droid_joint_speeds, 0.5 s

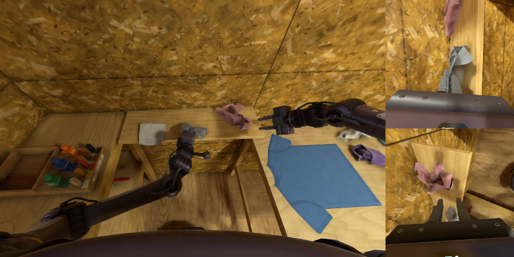R joints 97 73 -119 94 -29 19 -167, 570 -314 1112, 44 51 -74, -83 -9 -56, 30. L joints 21 24 -71 98 45 -33 -66, 558 -2 1073, 94 -21 -28, -27 9 -96, 3. Torso joints 931. Base. Head 0 52. Camera 131 -3 1635, 62 0 -79, 0 -100 0

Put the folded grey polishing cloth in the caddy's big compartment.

[0.00, 0.00, 0.00, 0.00, 0.00, 0.00, 0.00, 0.73, 0.10, 0.41, 0.71, 0.49, -1.85, -0.42, 0.89, 1.00, 0.000, 0.000, 0.000, 0.000, 0.00, 0.00]
